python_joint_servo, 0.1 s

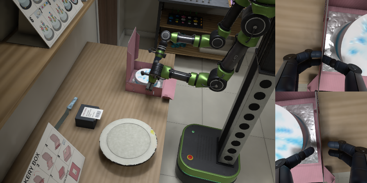R joints -1 7 82 41 -81 81, 550 -142 60, 20 1 -98, 3 -100 0, 31, tips 0 -25 129, 12 23 131, -12 24 131. L joints -6 5 84 39 -75 88, 542 108 60, 20 1 -98, 4 -100 0, 0, tips 0 8 128, 12 -6 129, -12 -6 130. Torso joints 747. Base. Camera 360 1401 1221, 14 -72 -68, -97 -24 5
right.servo_j([-0.017, 0.121, 1.438, 0.710, -1.416, 1.416])
right.gripper.move(0.031)
right.move_thumb(0.000, -0.025, 0.129)
right.move_index(0.012, 0.023, 0.131)
right.move_middle(-0.012, 0.024, 0.131)
left.servo_j([-0.107, 0.092, 1.474, 0.686, -1.317, 1.544])
left.gripper.move(0.000)
left.move_thumb(0.000, 0.008, 0.128)
left.move_index(0.012, -0.006, 0.129)
left.move_middle(-0.012, -0.006, 0.130)
torso.move(0.747)
base.move(0.000, 0.000, 0.000)

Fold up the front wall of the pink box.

right.servo_j([-0.016, 0.118, 1.468, 0.708, -1.436, 1.433])
right.move_thumb(0.000, -0.024, 0.129)
right.move_index(0.012, 0.024, 0.131)
left.servo_j([-0.106, 0.091, 1.476, 0.688, -1.317, 1.543])
left.move_thumb(0.000, -0.003, 0.120)
left.move_index(0.012, 0.003, 0.122)
left.move_middle(-0.012, 0.004, 0.124)
